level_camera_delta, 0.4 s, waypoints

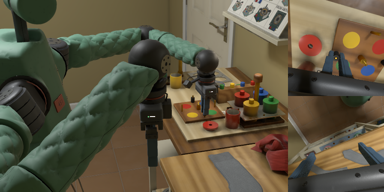R 1 479 756, 0 100 0, -1 0 100, 110. L 218 709 1369, -1 100 -1, -22 0 98, 14. Base. Camera 1603, -1 42 91, 100 4 0

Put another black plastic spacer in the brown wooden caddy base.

R500500500 L500510500500500500494 B500500500
